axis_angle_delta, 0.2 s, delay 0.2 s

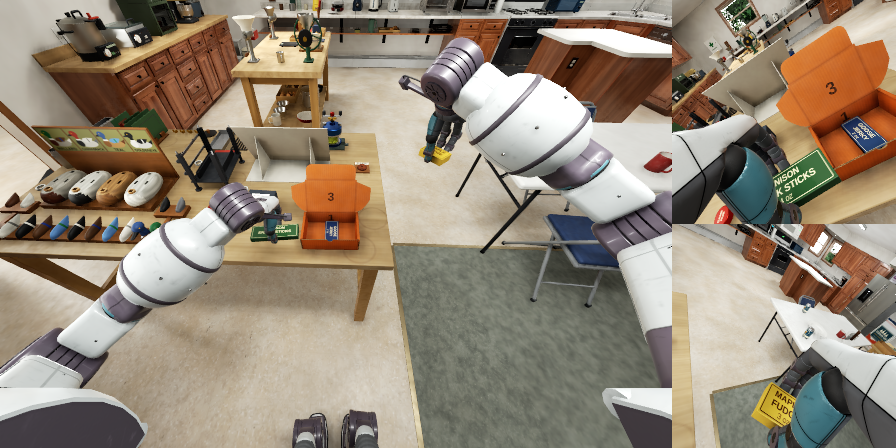R 704 -293 1168, -1 0 -100, 66 -75 0, 44, tips 21 24 153, 30 89 155, 6 88 154. L 568 195 972, 1 1 -100, -100 -7 -1, 47, tips 22 -23 153, 30 -89 155, 6 -90 155. Base. Head 0 50. Camera 119 0 1534, 64 0 -77, 0 -100 0

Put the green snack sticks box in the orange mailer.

right position: 0.0 0.0 0.0; gripper: 2.9; thumb: -0.1 1.2 -0.2; index: 0.0 -0.8 -0.1; middle: 0.0 -0.5 -0.2
left position: 0.0 0.0 0.0; gripper: 3.2; thumb: 0.0 -1.3 -0.2; index: 0.0 0.8 -0.1; middle: 0.0 0.4 -0.1
base: 0.0 2.0 -1.5
